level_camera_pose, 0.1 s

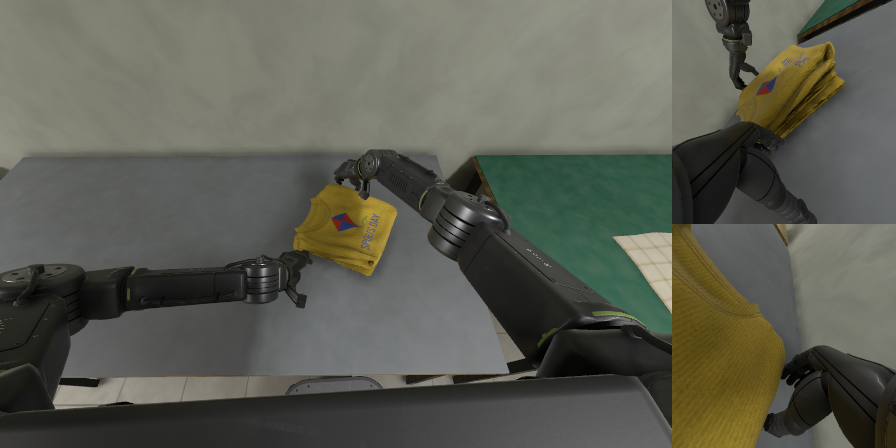R 41 611 575, 12 96 27, -86 -4 51, 47, tips 13 10 105, 17 69 106, 3 69 105, -10 69 102, -23 72 92. L -91 633 274, 0 100 0, -38 0 -93, 81, tips 13 10 103, 18 -88 104, 4 -89 106, -10 -90 102, -24 -88 86. Base. Head -3 55. Camera 684, 0 82 57, 100 0 0
R510653394512596527414496551047t500500500i500500500m500500500r500500500l500500500 L477658319500600500462500407081t500500500i500500500m500500500r500500500l500500500 B500500500 E500500

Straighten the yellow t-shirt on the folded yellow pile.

R510653392511596527414496550048m500501500r500501500 L478658320500600500462500407080i500499500m500501500
